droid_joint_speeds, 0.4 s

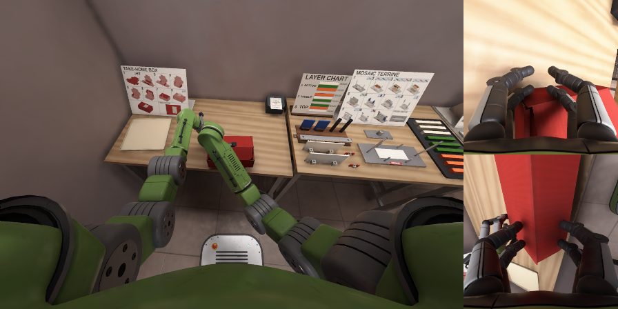R joints -37 13 22 85 28 -122 -106, 543 72 145, 42 0 -91, -91 -1 -42, 58, tips 18 -36 147, 18 38 146, -18 38 147, -18 -36 147. L joints 1 28 34 23 51 -77 108, 711 102 65, 34 -43 -83, 0 -89 46, 21, tips 19 19 147, 18 -19 147, -18 -20 147, -18 19 147. Torso joints 753. Base. Head 0 57. Camera 102 1 786, 54 0 -84, 0 -100 0

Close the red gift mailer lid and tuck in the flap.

[0.09, 0.20, -0.08, -0.30, 0.13, 0.01, -0.03, 0.65, 0.000, 0.000, 0.000, 0.000, -0.003, -0.001, 0.000, -0.003, 0.000, 0.000, 0.000, 0.000, 0.00, -0.03, 0.03, 0.02, 0.00, -0.01, 0.01, 0.83, 0.000, 0.000, 0.000, 0.000, 0.000, 0.000, 0.000, 0.000, 0.000, 0.000, 0.000, 0.000, -0.001, 0.000, 0.000, 0.000, 0.00, 0.00]
